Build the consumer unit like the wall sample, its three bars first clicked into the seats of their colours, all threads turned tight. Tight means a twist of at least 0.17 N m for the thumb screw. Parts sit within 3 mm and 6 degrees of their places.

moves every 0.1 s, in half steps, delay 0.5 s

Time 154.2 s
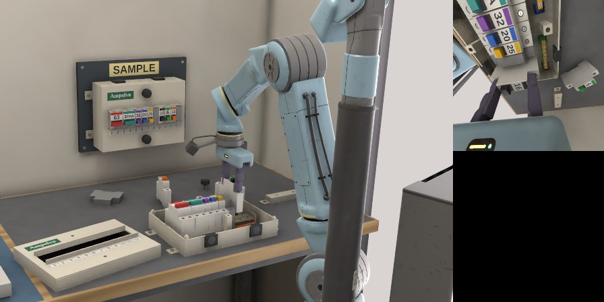C516 R505629619500600501448499585044e531542549

R494524494
R495526496
R501520497
R502518499
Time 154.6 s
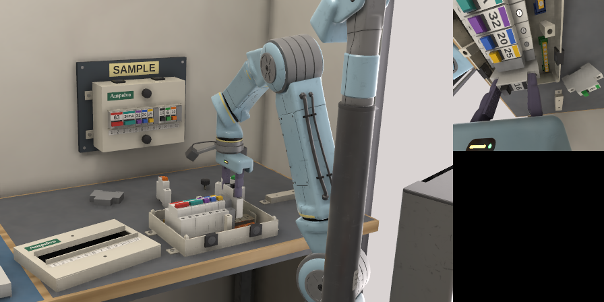C516 R505630619500600501448499585044e531542549

R500518500
R498520501
R498528501
hold
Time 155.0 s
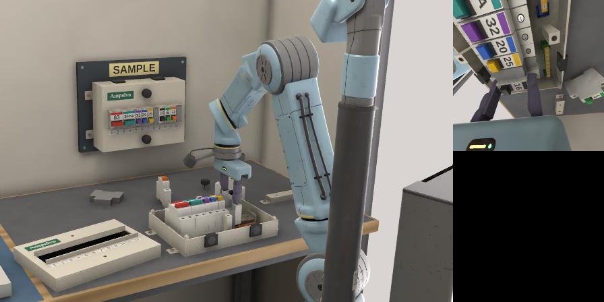C516 R505635618500600501447500585044e529543551

hold
R498514501
R498502501
R498498501
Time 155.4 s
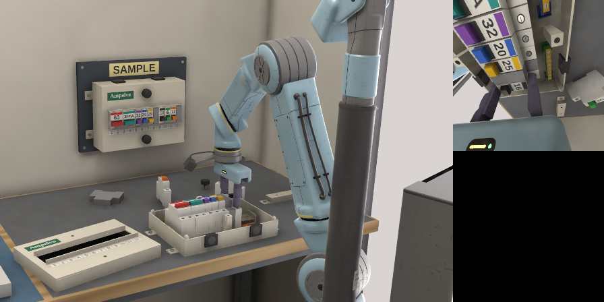C516 R505636618501600500447500585044e528544552

R498494501
hold
hold
hold
